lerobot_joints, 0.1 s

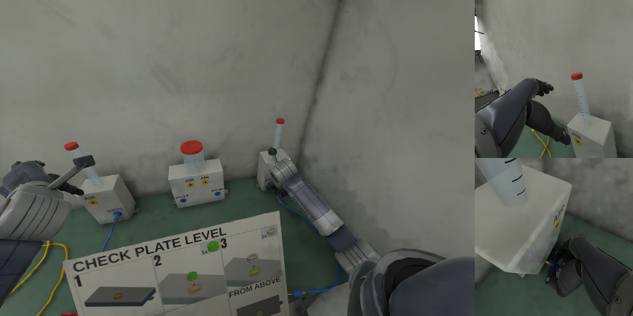R joints 52 45 -62 92 17 -94 110, 558 -324 33, 40 31 -86, 10 -95 -30, 2, tips 20 34 107, 18 57 109, 7 45 62, -10 43 55, -22 42 50. L joints 55 61 -64 117 -3 -91 78, 562 329 279, 67 14 -73, -47 -67 -57, 96, tips 15 12 123, 21 -106 124, 4 -106 125, -13 -107 122, -28 -104 102. Torso joints 519. Base. Camera 116 -26 594, 76 -24 -61, -30 -95 0
{"right_j1.pos": 52.3, "right_j2.pos": 45.0, "right_j3.pos": -62.5, "right_j4.pos": 92.1, "right_j5.pos": 16.7, "right_j6.pos": -93.8, "right_j7.pos": 109.6, "right_grip.pos": 2, "right_thumb_x.pos": 19.5, "right_thumb_y.pos": 33.8, "right_thumb_z.pos": 106.9, "right_index_x.pos": 18.3, "right_index_y.pos": 57.0, "right_index_z.pos": 108.9, "right_middle_x.pos": 6.7, "right_middle_y.pos": 45.3, "right_middle_z.pos": 61.6, "right_ring_x.pos": -9.9, "right_ring_y.pos": 43.1, "right_ring_z.pos": 55.0, "right_little_x.pos": -22.2, "right_little_y.pos": 42.4, "right_little_z.pos": 50.2, "left_j1.pos": 55.1, "left_j2.pos": 60.7, "left_j3.pos": -63.8, "left_j4.pos": 117.0, "left_j5.pos": -2.5, "left_j6.pos": -90.6, "left_j7.pos": 77.9, "left_grip.pos": 100, "left_thumb_x.pos": 15.0, "left_thumb_y.pos": 12.0, "left_thumb_z.pos": 123.1, "left_index_x.pos": 21.1, "left_index_y.pos": -105.7, "left_index_z.pos": 124.2, "left_middle_x.pos": 4.0, "left_middle_y.pos": -106.2, "left_middle_z.pos": 125.3, "left_ring_x.pos": -12.6, "left_ring_y.pos": -106.9, "left_ring_z.pos": 121.5, "left_little_x.pos": -28.2, "left_little_y.pos": -104.4, "left_little_z.pos": 102.2, "t1.pos": 519.2, "forward.pos": 0.0, "left.pos": 0.0, "turn_left.pos": 0.0}

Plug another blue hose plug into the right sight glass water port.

{"right_j1.pos": 52.1, "right_j2.pos": 45.0, "right_j3.pos": -62.4, "right_j4.pos": 91.9, "right_j5.pos": 16.7, "right_j6.pos": -93.7, "right_j7.pos": 109.6, "right_grip.pos": 0, "right_thumb_x.pos": 20.7, "right_thumb_y.pos": 45.2, "right_thumb_z.pos": 100.8, "right_index_x.pos": 20.3, "right_index_y.pos": 45.0, "right_index_z.pos": 101.9, "right_middle_x.pos": 6.7, "right_middle_y.pos": 45.3, "right_middle_z.pos": 61.8, "right_ring_x.pos": -10.0, "right_ring_y.pos": 43.0, "right_ring_z.pos": 54.8, "right_little_x.pos": -21.7, "right_little_y.pos": 42.1, "right_little_z.pos": 50.5, "left_j1.pos": 55.1, "left_j2.pos": 60.7, "left_j3.pos": -63.8, "left_j4.pos": 117.0, "left_j5.pos": -2.5, "left_j6.pos": -90.6, "left_j7.pos": 77.9, "left_grip.pos": 100, "left_thumb_x.pos": 15.0, "left_thumb_y.pos": 11.9, "left_thumb_z.pos": 123.1, "left_index_x.pos": 21.1, "left_index_y.pos": -105.6, "left_index_z.pos": 124.2, "left_middle_x.pos": 4.0, "left_middle_y.pos": -106.2, "left_middle_z.pos": 125.3, "left_ring_x.pos": -12.6, "left_ring_y.pos": -106.9, "left_ring_z.pos": 121.5, "left_little_x.pos": -28.2, "left_little_y.pos": -104.4, "left_little_z.pos": 102.2, "t1.pos": 519.2, "forward.pos": 0.0, "left.pos": 0.0, "turn_left.pos": 0.0}
